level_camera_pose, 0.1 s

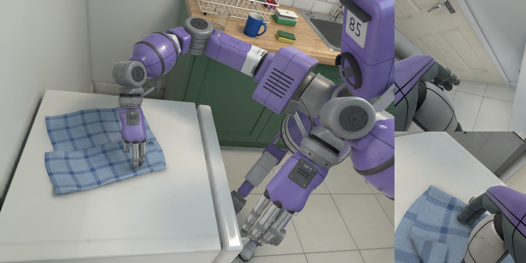R -37 645 510, 0 100 0, 28 1 -96, 77, tips 15 2 124, 24 93 125, 6 97 125, -10 40 66. L 234 441 251, 0 100 0, 61 0 79, 96, tips 15 12 123, 21 -106 124, 4 -106 125, -13 -107 122. Camera 1510, 17 71 69, 97 -23 0
R491661378500600500528501404077t500500500i500500500m500500500r500500500 L559610313500600500561500579096t500500500i500500500m500500500r500500500

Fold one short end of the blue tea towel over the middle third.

R490662378500600501528501404086t500495500i500505500m500504500
